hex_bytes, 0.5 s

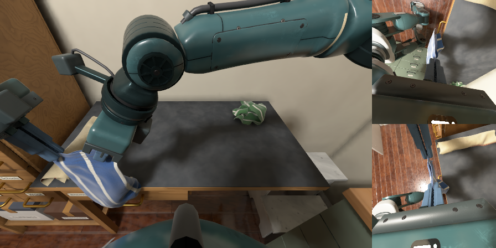R -154 226 171, -57 82 -1, -1 0 100, 3. L -245 224 170, 36 93 0, 0 0 100, 3. Base. Head 0 42. Camera 1290, 0 67 74, 100 0 0

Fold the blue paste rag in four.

6DA83E9AB800800800F4C8C08459EB800800800F71800800800800800
